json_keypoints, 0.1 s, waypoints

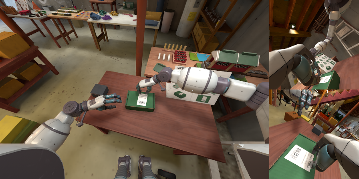R 548 -72 117, 2 5 -100, 20 98 5, 28, tips 21 34 154, 30 82 155, 6 82 154. L 395 123 204, 25 -77 -58, -18 56 -81, 60, tips 21 -18 153, 30 -98 155, 6 -98 154. Base. Head 0 54. Camera 120 0 745, 59 0 -81, 0 -100 0
{"right": {"points": [546.1, -78.7, 236.4, 543.2, -96.0, 115.2, 553.0, -49.0, 117.8], "thumb": [20.8, 33.9, 153.6], "index": [30.2, 82.4, 154.5], "middle": [5.8, 82.4, 154.1]}, "left": {"points": [365.9, 215.8, 273.9, 388.4, 145.3, 171.4, 402.4, 100.8, 236.1], "thumb": [21.0, -17.9, 153.3], "index": [29.8, -98.1, 154.7], "middle": [6.1, -98.3, 154.4]}, "base": [0.0, 0.0, 0.000], "head": [0.000, 0.942]}

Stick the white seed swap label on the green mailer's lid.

{"right": {"points": [556.6, -83.3, 323.0, 537.2, -114.0, 203.4, 565.3, -49.8, 202.9], "thumb": [21.3, 22.3, 152.9], "index": [30.2, 92.8, 154.5], "middle": [5.8, 92.9, 154.1]}, "left": {"points": [367.2, 215.9, 274.3, 389.7, 145.4, 171.8, 403.8, 100.9, 236.5], "thumb": [21.1, -18.2, 153.3], "index": [29.8, -97.8, 154.7], "middle": [6.1, -98.4, 154.3]}, "base": [-0.4, -0.1, 0.000], "head": [-0.009, 0.946]}
